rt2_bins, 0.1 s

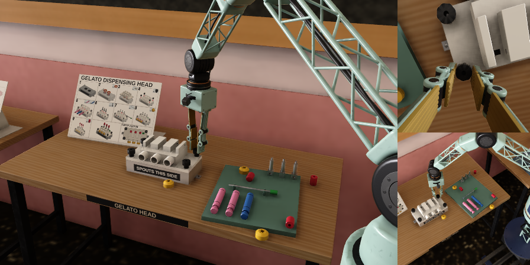R 698 -578 111, 0 0 -100, 91 -41 0, 29. Base. Camera 206 712 765, 32 -86 -40, -93 -36 2

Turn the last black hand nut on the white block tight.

0 128 128 128 128 128 99 222 128 128 128
